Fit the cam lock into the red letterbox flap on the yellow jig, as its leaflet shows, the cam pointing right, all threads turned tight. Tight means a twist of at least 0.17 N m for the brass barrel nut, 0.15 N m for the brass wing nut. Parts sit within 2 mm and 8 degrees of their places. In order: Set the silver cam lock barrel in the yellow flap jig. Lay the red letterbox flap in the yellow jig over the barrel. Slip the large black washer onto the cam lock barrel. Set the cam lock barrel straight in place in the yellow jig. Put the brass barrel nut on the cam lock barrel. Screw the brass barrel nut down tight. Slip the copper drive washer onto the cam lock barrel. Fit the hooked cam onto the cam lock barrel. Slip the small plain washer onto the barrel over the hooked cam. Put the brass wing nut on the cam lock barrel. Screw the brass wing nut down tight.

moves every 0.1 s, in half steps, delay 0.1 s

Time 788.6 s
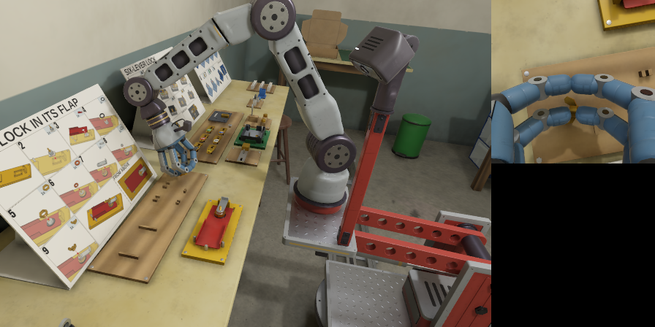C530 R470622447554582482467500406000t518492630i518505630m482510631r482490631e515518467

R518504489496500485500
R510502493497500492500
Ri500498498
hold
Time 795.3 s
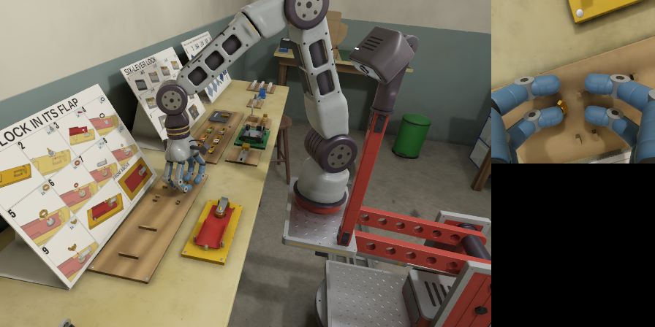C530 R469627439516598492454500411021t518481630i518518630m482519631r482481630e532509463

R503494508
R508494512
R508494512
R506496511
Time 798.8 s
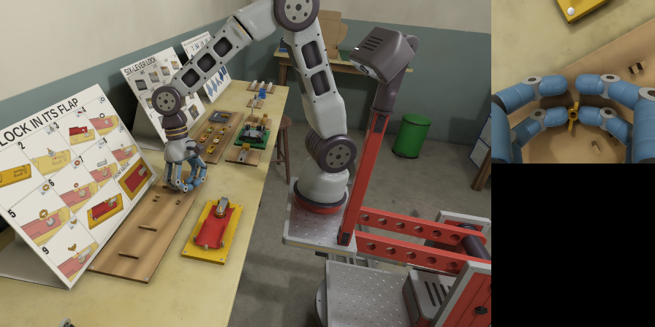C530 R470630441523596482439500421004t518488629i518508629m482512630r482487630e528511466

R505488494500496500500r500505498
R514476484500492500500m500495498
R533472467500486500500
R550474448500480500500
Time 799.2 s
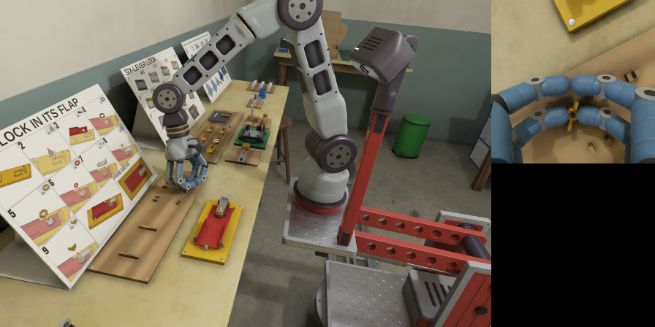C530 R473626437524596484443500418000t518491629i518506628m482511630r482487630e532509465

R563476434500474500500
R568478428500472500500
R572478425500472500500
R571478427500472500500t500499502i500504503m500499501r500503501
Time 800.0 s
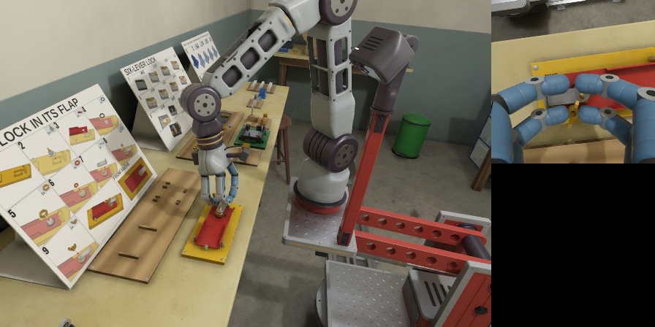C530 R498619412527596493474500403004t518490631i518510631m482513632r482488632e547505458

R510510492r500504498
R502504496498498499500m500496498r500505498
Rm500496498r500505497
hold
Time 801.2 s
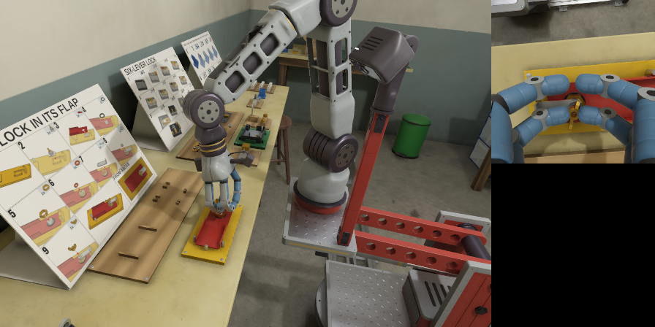C530 R498622411527596494476501403005t518490631i518510631m482512631r482488631e545506456

R502510501r500506496
R500508500m500493496
R500500500
Rm500492496r500506497
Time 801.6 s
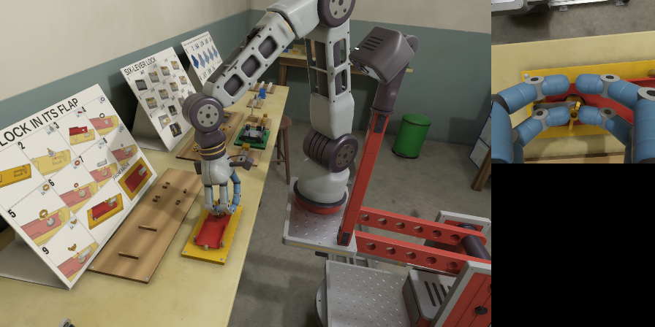C530 R498623411527596494476501403005t518490631i518510631m482512631r482488630e544506456

Rr500507497
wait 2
Rm500492496
Rt500498500i500502500m500493496r500506496
R500498500t500496500i500504500m500496497r500503497
Rr500502497
R499498502m500497497
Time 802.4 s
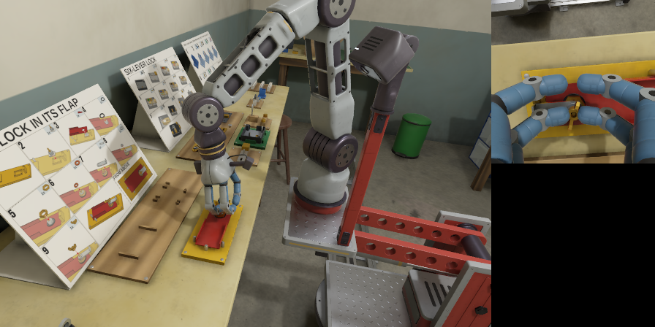C530 R498623411527596494476501403011t518486631i518513631m482512630r482488630e545506456

R500498500501506503500r500502497
R498498495504542511500m500498497r500502498
R497496488509584519500m500498498
R493496486508610517500m500498498r500501499
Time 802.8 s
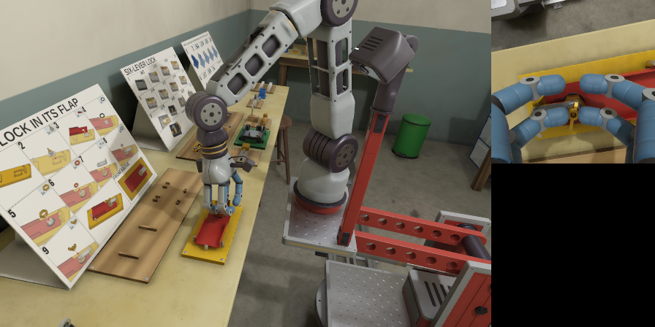C530 R497622409519598491450501413012t518486631i518514631m482512629r482488629e549505458

R491498487504616506500
R486500492500618500500m500499499r500500501
R485500495500618500500m500500501r500499501
R484500497500616500500r500498502
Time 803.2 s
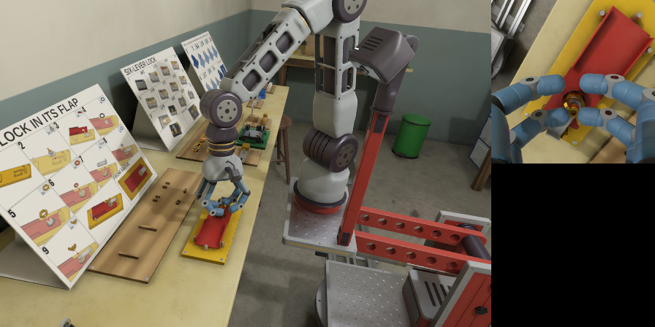C530 R495622407505598483403501477012t518486631i518514631m482513629r482488629e553503460

R483500499500614500500m500500501
R485500504500610500500m500500501r500498502
R486502507500606500500m500501501
R488502508500602500500
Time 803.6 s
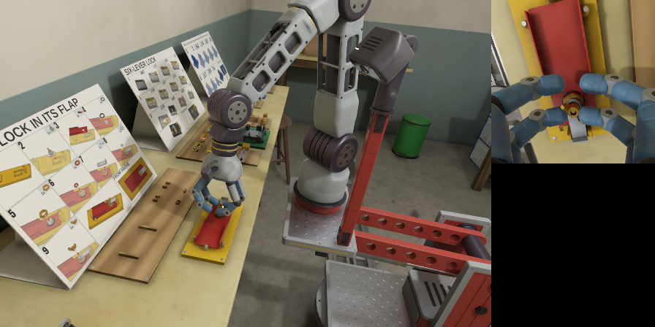C530 R491622408492599485414501551012t518486631i518514631m482513630r482486631e556503462

R491502509500602500500r500499500
R492500512500602500500
R494500513500602500500
R495500515500604500500m500501500
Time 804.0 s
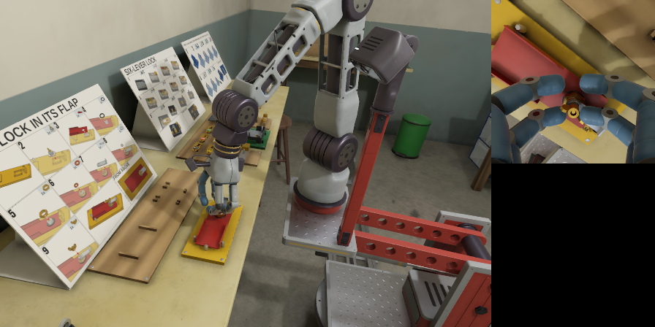C530 R489622410484599494468500595012t518485631i518514631m482514630r482485631e557503461

R500500515500606500500
R502500514500606500500r500501499
R503494508
R500488500502508501500
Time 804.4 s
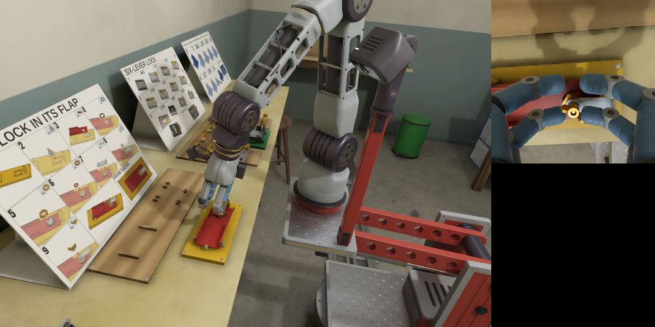C530 R489622413484599505532500595012t518485631i518514631m482515631r482485631e556503459

R499484493500450500500m500499500
R497484488500414500500
R500488487500398500500
R502494486500396500500
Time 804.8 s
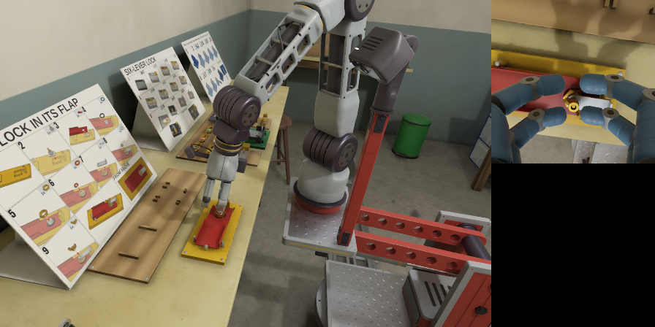C530 R489619411483599497483500599012t518485631i518514631m482514631r482485630e558502462

R507498485499396502500
R508500486499396502500
R509500489500396500500
R510502492500394500500
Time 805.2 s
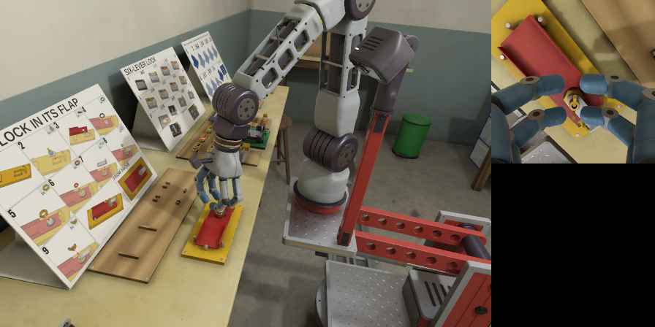C530 R490619408489599487422500563012t518485631i518514631m482514631r482485630e558502463

R514500493500392500500
R515500496500390500500
R516500499500386500500
R518500504500380500500
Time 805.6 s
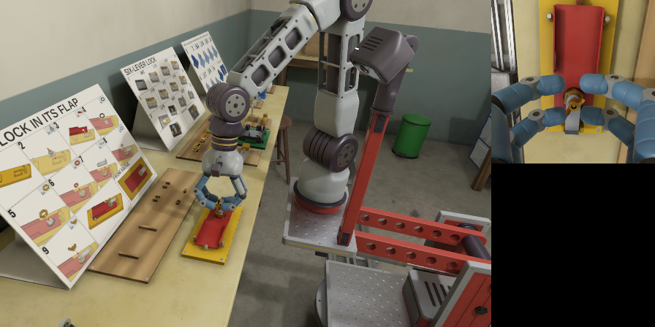C530 R494619407502599483400500491012t518485631i518514631m482514631r482485630e556503462

R517500506500378500500
R516500509500376500500
R514502513500374500500
R509502515500378500500
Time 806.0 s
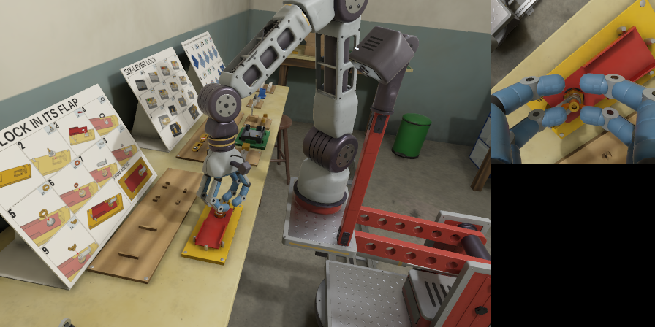C530 R498619409515599491452500412012t518485631i518514631m482514631r482485630e553504460

R506508516501386498500
R503512512501408498500
R501516507500450500500
R500516500500502500500
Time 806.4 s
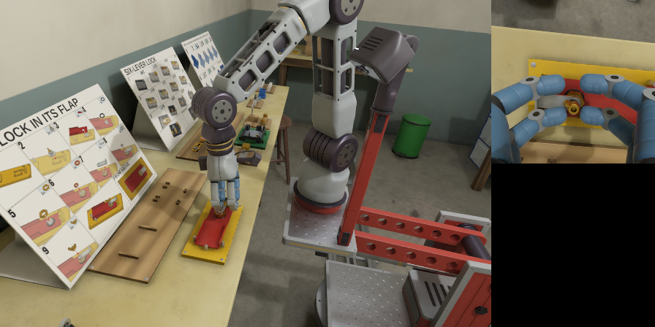C530 R498622412518598500501500400012t518485631i518514631m482514631r482485630e549505457

R499510493500556500500
R495504487500594500500
R494500484500610500500
R491500485500612500500
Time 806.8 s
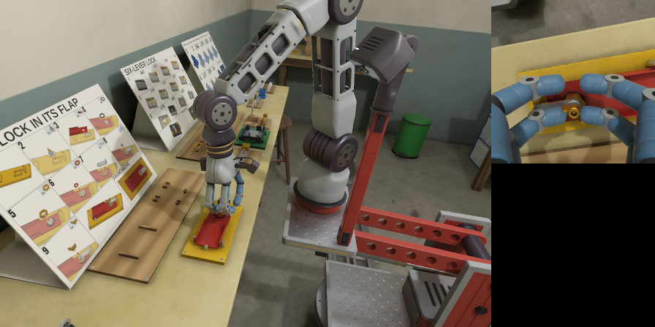C530 R497622409514598490442500419012t518485631i518514631m482515631r482485630e550504458

R488500488500612500500r500501500
R486500492500614500500
R485500495500614500500
R484500497500612500500
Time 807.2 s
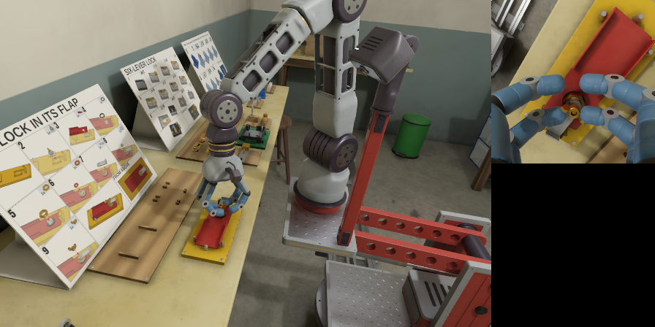C530 R494623407503599483401500485012t518485631i518514631m482515631r482485631e553503460

R484500501500610500500r500501500
R485500504500608500500
R487500505499604502500
R488500508500602500500
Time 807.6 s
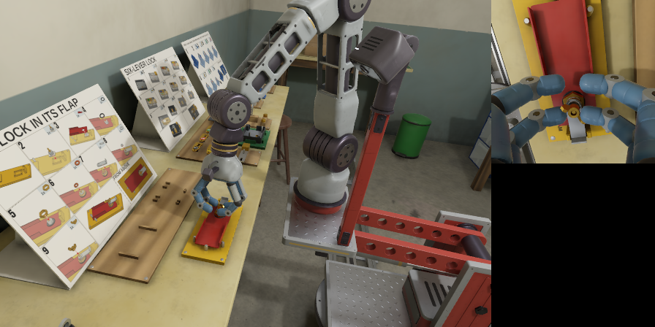C530 R491623407492599485412500548012t518485631i518514631m482515631r482485631e556503461

R489500510500602500500
R491500511500602500500
R494500513500602500500
R495500515500604500500
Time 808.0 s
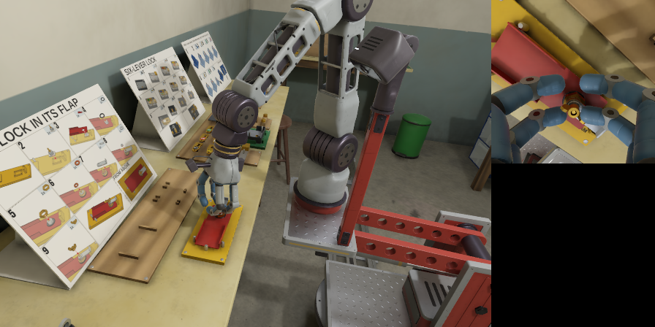C530 R489623410484599495473500596012t518485631i518514631m482515631r482485631e557503461

R500502515500606500500m500499499
R501502516500608500500
R501496512500576500500
R499488502500520500500
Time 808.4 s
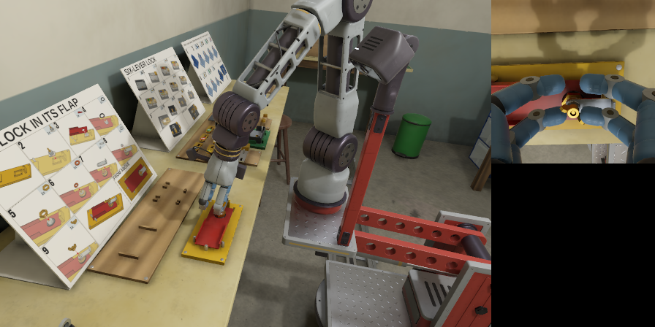C530 R489623413484599505531500595012t518485631i518514631m482514630r482485631e556503459

R499482493500460500500r500502499
R500484487500418500500r500501499
R500488485500398500500
R502494486500396500500m500500501r500499500
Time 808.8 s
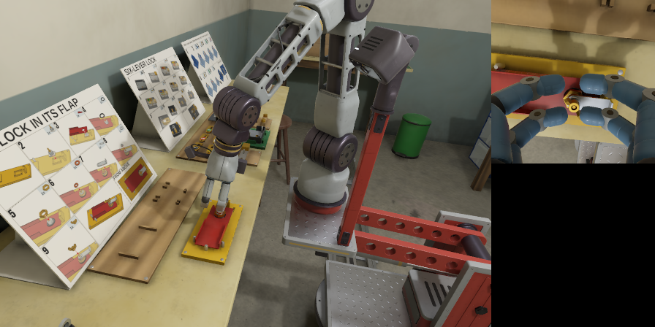C530 R489620411483599498486500599012t518485631i518514631m482514630r482486630e558502462

R504496486499396502500
R508500488499396502500
R509500489499396502500
R511500490500394500500
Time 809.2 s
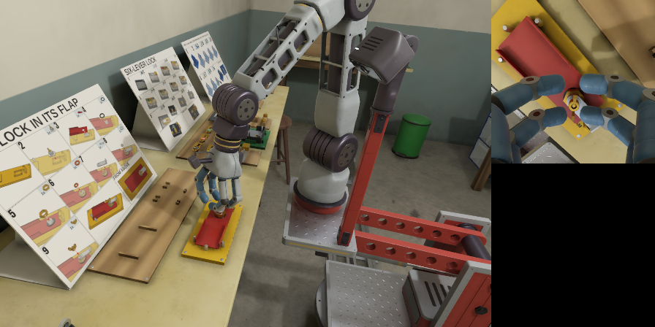C530 R491619408490598486419500558012t518486631i518514631m482514631r482486630e558502463

R514500493500392500500
R515500496500390500500
R516500499500388500500
R517500501500382500500
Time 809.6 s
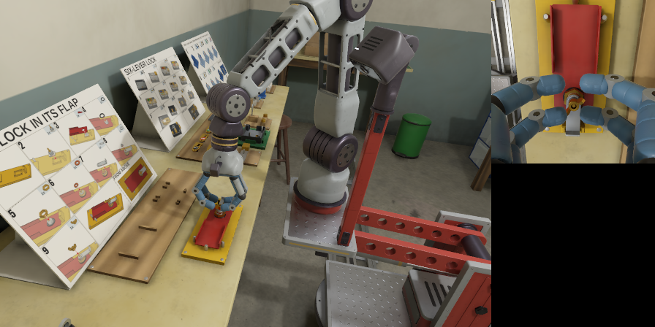C530 R494619407501598483400500495012t518486631i518514631m482514631r482486630e556503462

R517502506500378500500
R516500509500376500500
R514500513500376500500
R510502516500376500500
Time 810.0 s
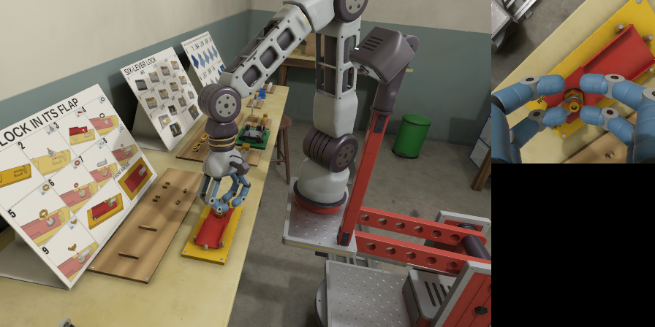C530 R497619409513598489439500421012t518486631i518514631m482514631r482486630e553504460

R506506516500384500500
R502512514500400500500
R501516507500442500500
R501518503
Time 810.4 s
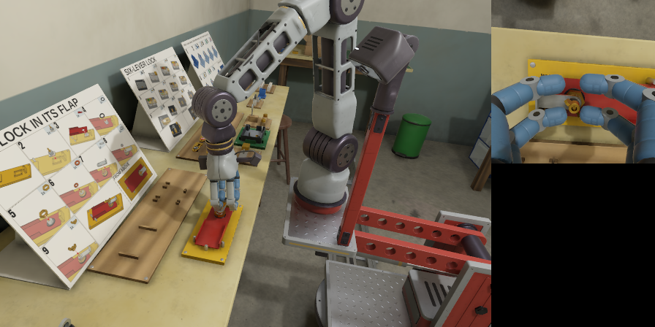C530 R498622412518598500501499400012t518486631i518514631m482514631r482486630e550505457

R500512500
hold
hold
R501500498500508500500
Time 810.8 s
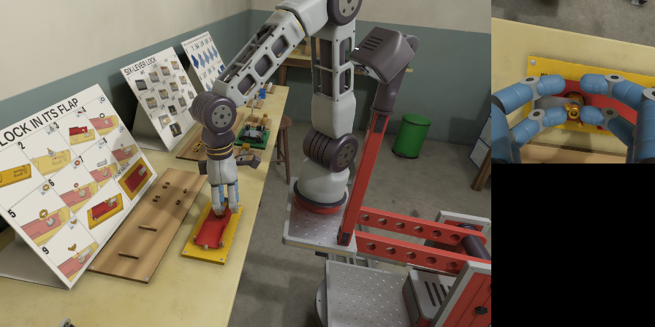C530 R498623412518598500501500400012t518486631i518514631m482514631r482486630e549505457

R501500494500544500500
R497498488500584500500
R494498484500608500500
R491500485501612498500
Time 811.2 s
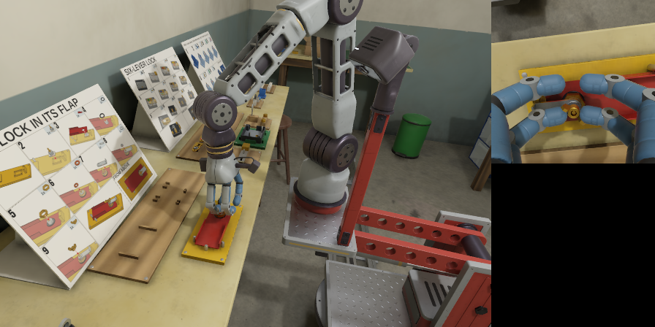C530 R498623409515598492455500411012t518486631i518514631m482514631r482485630e550504458

R490500489500612500500m500500499
R486500492500612500500
R485500493500612500500
R485500495500612500500r500501500
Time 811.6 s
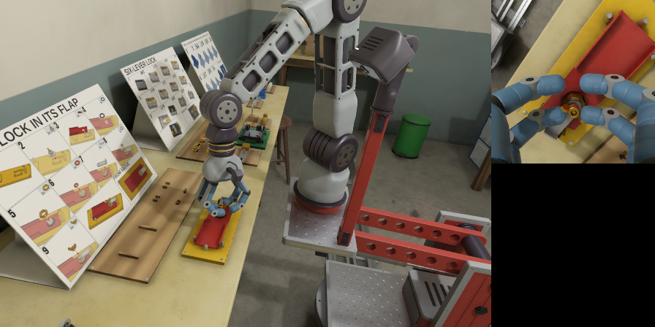C530 R494623407504599483402500478012t518486631i518514631m482515631r482485630e553504460

R485500500500610500500
R484500501500608500500
R485500504500606500500
R488500508500604500500r500501500
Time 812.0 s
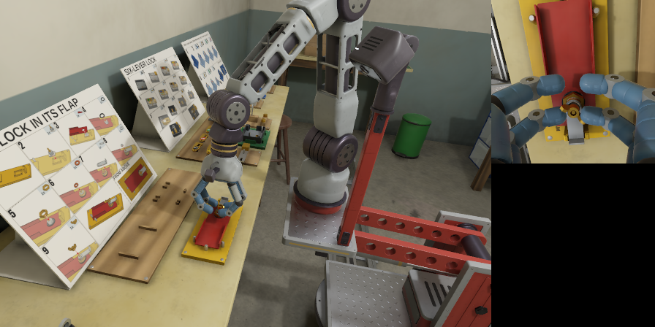C530 R491623407493599485410500543012t518486631i518514631m482515631r482485631e555503461

R489500510500604500500
R491502511500604500500
R492502512500602500500
R496500514500602500500
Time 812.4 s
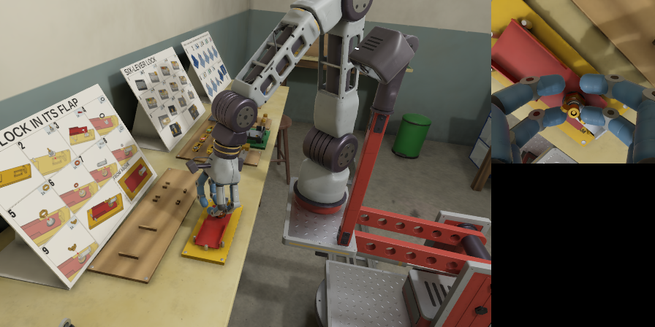C530 R489623410485599493460500592012t518486631i518514631m482515630r482485631e556503461

R498500514500604500500m500499500
R501500516500608500500
R502498514500590500500
R500490504500536500500
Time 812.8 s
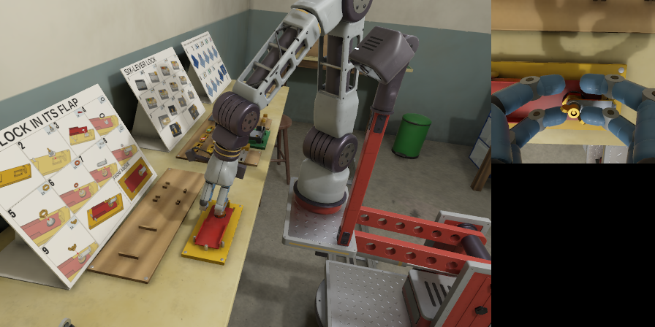C530 R489623413484599505532500595012t518486631i518514631m482515631r482485631e556503459

R498484495500478500500
R499482488500430500500m500499499
R500486487502404501500
R502494486500394500500
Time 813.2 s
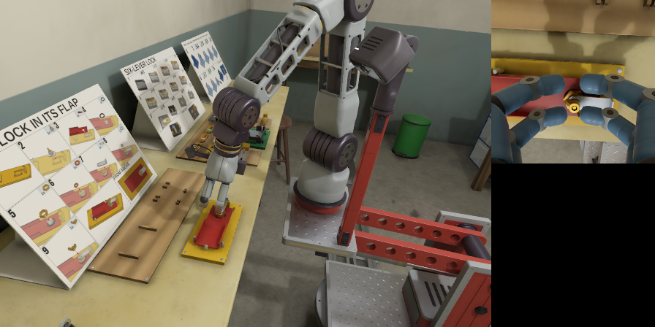C530 R489619411483599497483500599012t518486631i518514631m482514630r482486631e558503461

R504498486499394502500m500500501
R506500487499396502500
R509498489500396500500
R511500490500396500500
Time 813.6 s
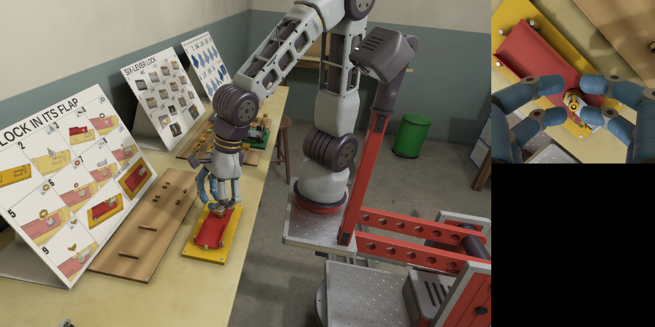C530 R490619408488599488428500569012t518486631i518514631m482514631r482486631e558502463

R513500491500394500500
R514500493500392500500
R516500499500388500500
R517500501500384500500
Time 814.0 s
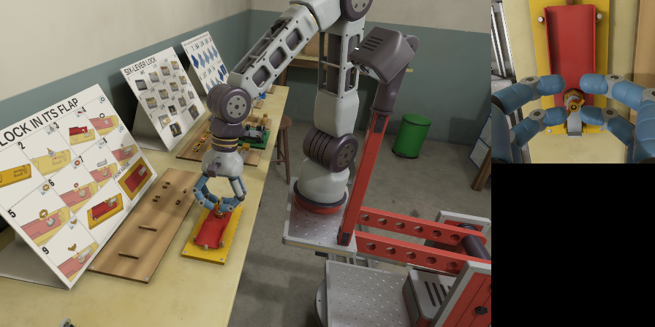C530 R493619407500599483400500501012t518486631i518514631m482514631r482486631e556503462

R517500506500378500500
R516500507500376500500
R515500511500376500500
R511502514500376500500
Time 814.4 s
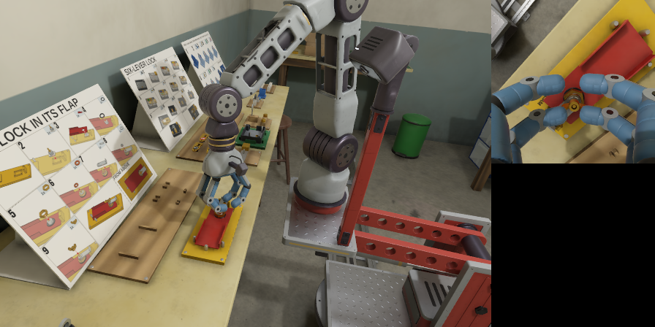C530 R497619408513599488434500425012t518486631i518514631m482514631r482486631e553504460

R506506516500380500500
R504510515500390500500
R502514510500428500500
R501518503501474498500
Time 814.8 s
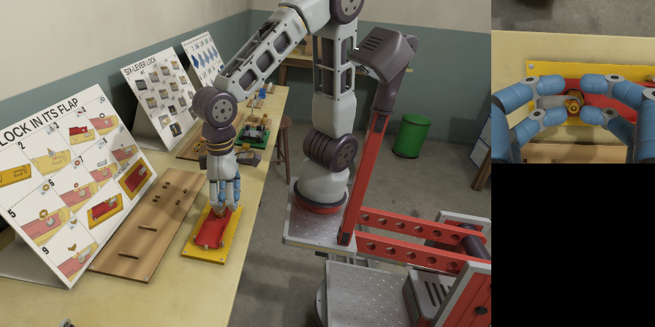C530 R498621412517598499500499400012t518486631i518514631m482514631r482486631e550505457

R500514496500532500500
R497506488500578500500
R495500487500606500500
R491500485501612498500
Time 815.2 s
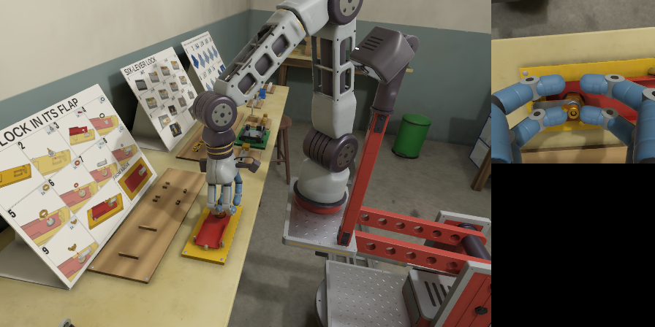C530 R498623410516598493459500409012t518486631i518514631m482514631r482486631e550505458

R491500487500614500500m500500499
R487500490500612500500m500500499
R485500493500612500500
R485500495500612500500
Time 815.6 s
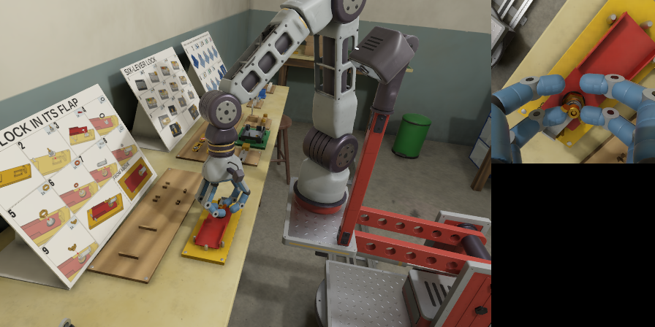C530 R495623407506598484406500465012t518486631i518514631m482515631r482485631e553504460

R483500499500612500500
R484500501500610500500
R485500504500606500500
R486500507499604502500
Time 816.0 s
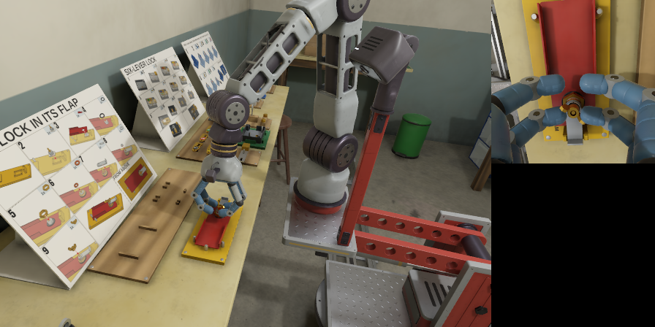C530 R491623407492599485412500548012t518486631i518514631m482515631r482485631e555503461

R490500508500602500500
R491500511500602500500r500500499
R492502512500602500500m500499500
R493502515500604500500
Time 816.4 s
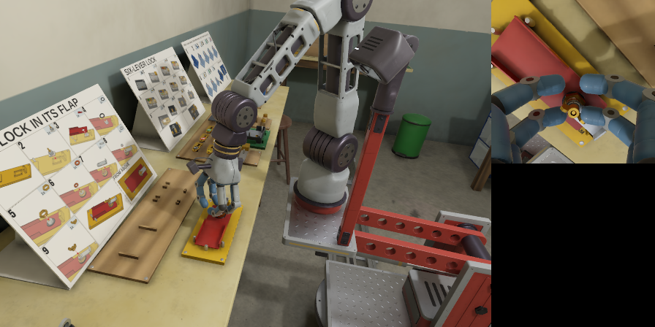C530 R489623410484598494465500594012t518486631i518514631m482515631r482485630e556503461

R498500514500604500500r500501500
R500500515500608500500r500501500
R502498514500598500500
R501492507500548500500
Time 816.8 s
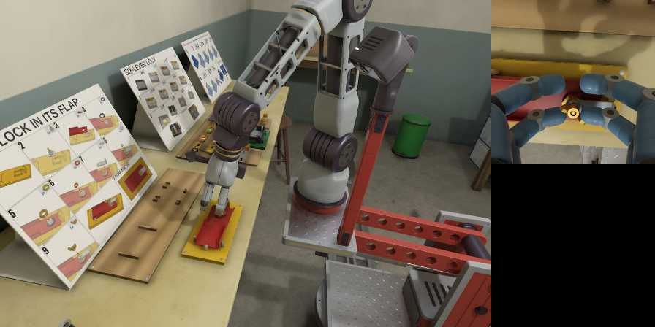C530 R489623413484598505532500595012t518486631i518514631m482515631r482485631e555503459

R499486497500488500500m500499499
R498484490500436500500
R500486487500408500500
R502490486500396500500
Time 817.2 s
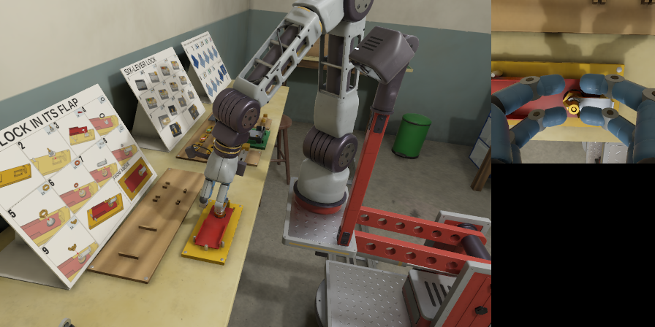C530 R489620411483599498487500599012t518486631i518514631m482514630r482486630e558503461

R503496484500396500500m500500501
R507498485499396502500
R508500488499396502500
R510500492500396500500
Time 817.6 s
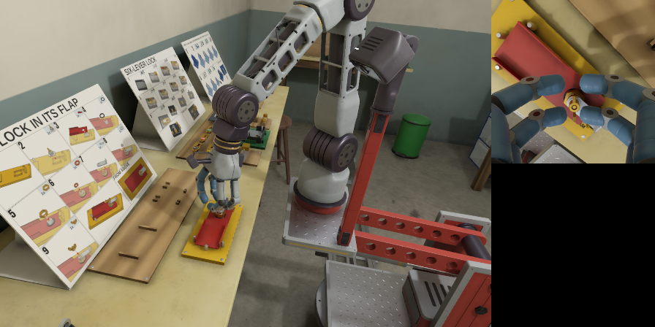C530 R490620408489598487424500565012t518486631i518514631m482514631r482486630e558502463

R512502492500394500500
R514500493500392500500
R515500496500388500500
R518500499500384500500
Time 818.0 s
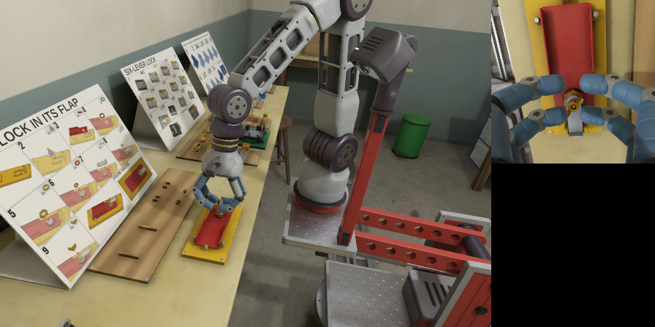C530 R493620407499599483400500505012t518486631i518514631m482514631r482486630e556503462

R518500504500380500500
R516500507500376500500
R515500511500374500500
R513500515500376500500
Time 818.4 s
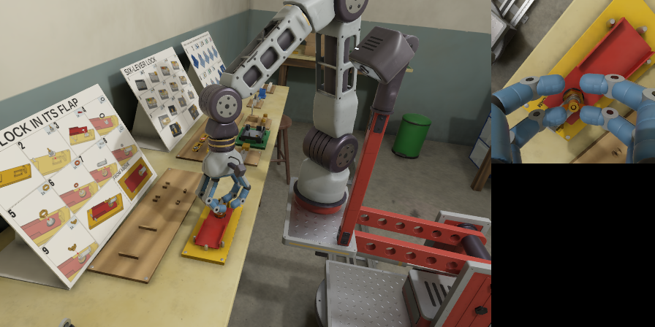C530 R497619409514598489439500421012t518486631i518514631m482514631r482486630e553504460

R509504515500380500500
R504508515500388500500
R501514512500420500500
R500518504
